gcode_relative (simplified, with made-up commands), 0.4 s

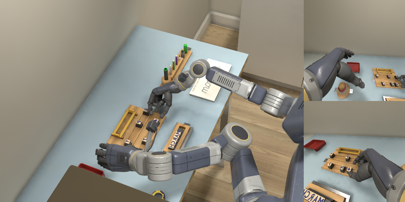R 650 -153 49, -9 67 -73, 99 13 0, 15, tips 15 26 125, 15 68 126, 6 43 74, -10 41 66, -22 39 59. L 559 173 291, 39 -51 -77, -87 -47 -13, 96, tips 15 12 123, 21 -106 124, 4 -106 125, -13 -107 122, -28 -104 102. Camera -46 810 1545, 38 -52 -77, -84 -53 -6

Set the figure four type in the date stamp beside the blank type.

T1 G91 G1 X-4.0 Y12.4 Z-14.1 A0.5 B-0.1 C-0.5 S4.1
T1 M100 (thumb) -0.4 7.2 0.0
T1 M100 (index) 1.2 -10.0 0.2
